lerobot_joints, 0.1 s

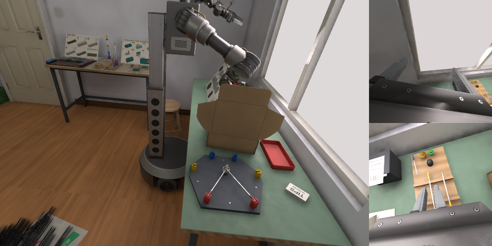R joints 65 30 -113 114 -47 -74 -21, 481 -189 864, 66 -3 -75, -7 -100 -2, 18. L joints -10 113 24 144 -35 -34 -54, 507 350 1338, 93 -17 -34, -25 -95 -21, 110. Torso joints 853. Base. Camera 67 -1347 1395, 3 85 -52, 100 1 7
{"right_j1.pos": 64.7, "right_j2.pos": 30.1, "right_j3.pos": -112.9, "right_j4.pos": 113.5, "right_j5.pos": -46.8, "right_j6.pos": -74.3, "right_j7.pos": -21.1, "right_grip.pos": 16, "left_j1.pos": -10.0, "left_j2.pos": 113.3, "left_j3.pos": 24.4, "left_j4.pos": 143.8, "left_j5.pos": -35.4, "left_j6.pos": -33.6, "left_j7.pos": -54.0, "left_grip.pos": 100, "t1.pos": 852.6, "forward.pos": 0.0, "left.pos": 0.0, "turn_left.pos": 0.0}

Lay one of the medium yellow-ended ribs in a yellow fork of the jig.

{"right_j1.pos": 67.0, "right_j2.pos": 25.9, "right_j3.pos": -123.0, "right_j4.pos": 110.4, "right_j5.pos": -36.2, "right_j6.pos": -74.1, "right_j7.pos": -22.9, "right_grip.pos": 16, "left_j1.pos": -10.0, "left_j2.pos": 113.4, "left_j3.pos": 24.4, "left_j4.pos": 143.9, "left_j5.pos": -35.3, "left_j6.pos": -33.6, "left_j7.pos": -53.9, "left_grip.pos": 100, "t1.pos": 852.4, "forward.pos": 0.0, "left.pos": 0.0, "turn_left.pos": 0.0}
